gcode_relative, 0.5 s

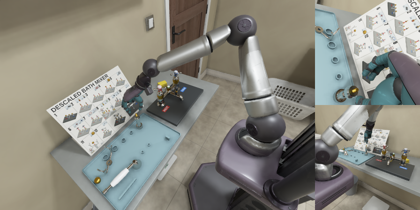R 573 189 977, 0 0 -100, 65 76 0, 38, tips 15 20 124, 24 73 125, 6 73 125, -10 40 66, -22 39 60. Base. Camera 121 470 1504, 50 -50 -71, -76 -65 -9

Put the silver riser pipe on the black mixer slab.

G91 G1 X-0.1 Y-1.4 Z-53.9 A0.0 B0.0 C0.0 S38.2
